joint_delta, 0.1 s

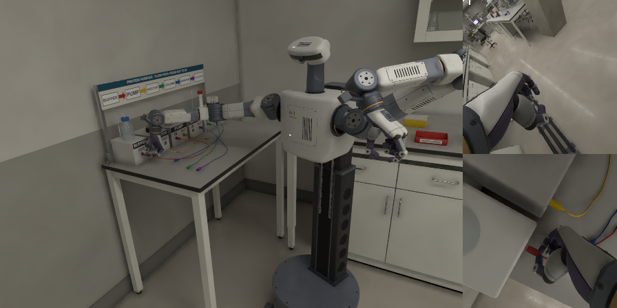R joints 55 71 -46 62 -111 84 -29, 551 -680 958, 69 3 -72, -68 -30 -67, 0, tips 18 34 105, 19 52 107, 7 44 73, -10 40 65, -22 39 59. L joints 27 129 -3 134 -80 100 -58, 303 439 1193, 9 -1 -100, 0 -100 1, 13, tips 17 -27 107, 18 -67 108, 7 -44 74, -10 -40 66, -21 -39 60. Torso joints 703. Base. Camera 1082 827 1546, -54 -76 -37, -80 60 -6

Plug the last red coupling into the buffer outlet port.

R500500500499500500499500t501507496i501493496m500500497r500500497l501500498 L499500501500500500500501t500500500i500500500m500500500r500500500l500500500 B500500500
